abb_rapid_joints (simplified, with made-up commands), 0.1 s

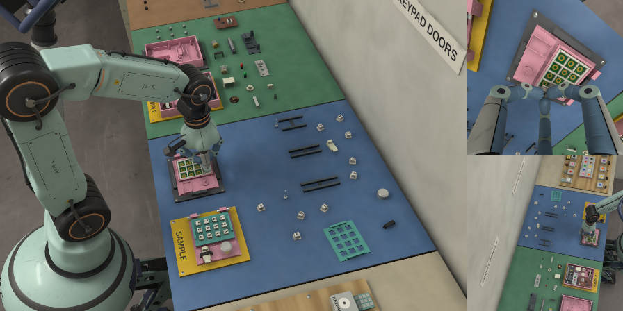R joints -20 -17 129 -5 54 -68, 290 90 42, 1 1 -100, -1 100 1, 7, tips 0 -11 133, 10 5 133, -11 6 133. Torso joints 25. Base. Camera 239 -706 936, 10 66 -74, 97 -22 -6
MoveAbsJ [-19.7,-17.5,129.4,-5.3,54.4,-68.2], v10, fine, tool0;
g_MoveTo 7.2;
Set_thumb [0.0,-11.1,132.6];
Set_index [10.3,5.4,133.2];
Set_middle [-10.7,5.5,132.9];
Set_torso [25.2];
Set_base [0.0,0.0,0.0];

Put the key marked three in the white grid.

MoveAbsJ [-19.5,-17.2,129.9,-5.1,53.6,-68.3], v40, fine, tool0;
g_MoveTo 0.0;
Set_thumb [0.0,-6.0,128.8];
Set_index [1.4,0.9,126.4];
Set_middle [-2.6,1.3,126.5];
Set_base [-0.2,0.2,0.0];
